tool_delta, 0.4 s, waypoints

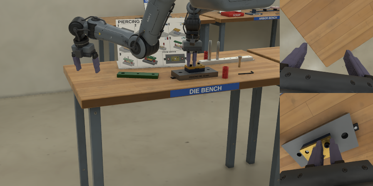R 264 491 1895, -1 100 0, -100 -1 -6, 20. L -245 449 1664, 12 97 22, 89 -1 -45, 94. Base. Camera 566, 0 32 95, 100 1 0

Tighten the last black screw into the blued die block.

R499501500500500456500 L500500500 B500500500
